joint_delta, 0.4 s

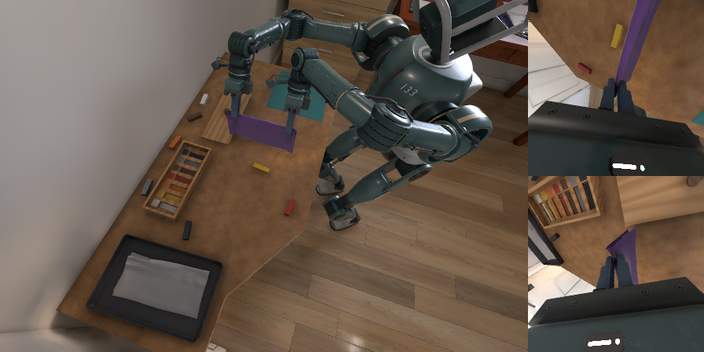R joints 92 28 -76 71 -87 82 -104, 602 -98 165, 21 35 -91, -49 -77 -40, 8. L joints 115 3 -102 87 -80 100 -133, 445 8 170, 21 36 -91, -49 -76 -41, 8. Torso joints 294. Base. Camera 686 491 808, -16 -45 -88, -97 25 5

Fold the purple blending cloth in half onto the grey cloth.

R493421535303518445358497 L504436441354451519412492 T499 B500500500
